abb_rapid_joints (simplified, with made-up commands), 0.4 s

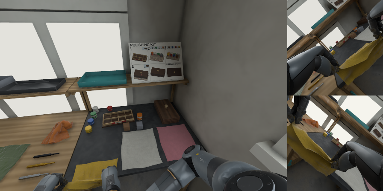R joints 35 30 -94 111 -25 -94 108, 421 16 86, 38 -3 -92, 92 -9 38, 0, tips 16 39 124, 24 52 125, 6 53 126, -13 47 121. L joints -16 58 -29 123 0 -21 43, 473 210 111, 35 -16 -92, -84 39 -38, 0, tips 17 -40 123, 24 -51 125, 6 -49 126, -13 -47 121. Torso joints 724. Base. Head -25 32. Camera 131 -38 720, 77 -36 -53, -42 -91 0
T_ROB_R: MoveAbsJ [35.4,30.5,-94.0,111.0,-25.1,-94.2,108.0], v10, fine, tool0;
T_ROB_R: g_MoveTo 0.0;
T_ROB_R: Set_thumb [15.7,38.6,124.4];
T_ROB_R: Set_index [23.9,52.2,125.4];
T_ROB_R: Set_middle [5.6,53.0,126.2];
T_ROB_R: Set_ring [-12.6,47.0,120.9];
T_ROB_L: MoveAbsJ [-16.0,57.6,-29.1,123.0,-0.2,-20.8,43.1], v10, fine, tool0;
T_ROB_L: g_MoveTo 0.0;
T_ROB_L: Set_thumb [16.6,-40.4,123.3];
T_ROB_L: Set_index [23.8,-50.7,125.0];
T_ROB_L: Set_middle [5.6,-49.0,125.6];
T_ROB_L: Set_ring [-12.6,-47.5,121.1];
Set_torso [723.5];
Set_base [0.0,0.0,0.0];
Set_head [-25.1,32.0];

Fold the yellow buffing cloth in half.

T_ROB_R: MoveAbsJ [35.9,32.0,-91.6,110.3,-20.2,-90.0,107.2], v50, fine, tool0;
T_ROB_R: Set_thumb [19.9,68.9,110.7];
T_ROB_R: Set_index [22.0,32.6,116.6];
T_ROB_R: Set_middle [5.6,41.8,120.8];
T_ROB_R: Set_ring [-12.2,47.0,120.9];
T_ROB_L: MoveAbsJ [-7.0,58.6,-35.2,119.4,3.3,-25.2,44.5], v100, fine, tool0;
T_ROB_L: Set_thumb [20.8,-66.2,111.4];
T_ROB_L: Set_index [21.8,-32.9,117.1];
T_ROB_L: Set_middle [5.6,-39.6,120.6];
T_ROB_L: Set_ring [-13.1,-48.2,121.0];
Set_torso [724.4];
